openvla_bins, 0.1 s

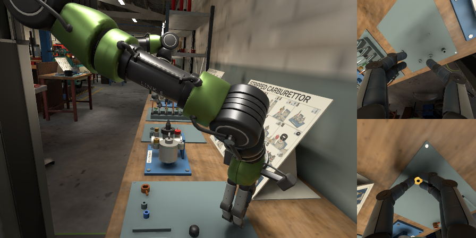R 124 197 430, -6 96 28, -64 18 -74, 8, tips 0 -12 145, 12 13 147, -12 13 146. L -60 -75 893, 8 88 46, -58 42 -70, 40, tips 0 29 146, 12 -28 146, -12 -28 146. Base. Camera 331, 6 -96 -28

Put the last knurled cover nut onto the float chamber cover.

128 127 128 128 128 128 0 128 128 128 128 128 128 128 128 128 128 128 128 128 128 128 81 128 128 128 128 128 128 128 128 128 128 128 128
